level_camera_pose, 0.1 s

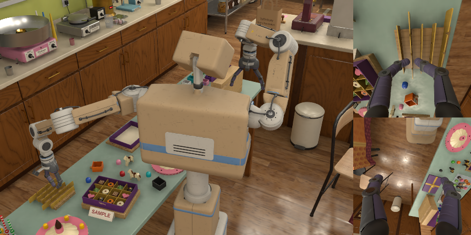R 311 856 1621, 0 100 0, -95 0 30, 126, tips 0 -74 146, 0 74 147. L -599 1216 1351, 5 100 -3, -85 6 53, 9, tips 0 13 146, 0 -12 147. Base. Camera 1298, -1 54 84, 100 3 0
R578714655500600500405500530126t500500500i500500500 L350804588505600497415506553009t500500500i500500500 B500500500

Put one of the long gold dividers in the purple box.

L351806588505600497415506553009t500499499
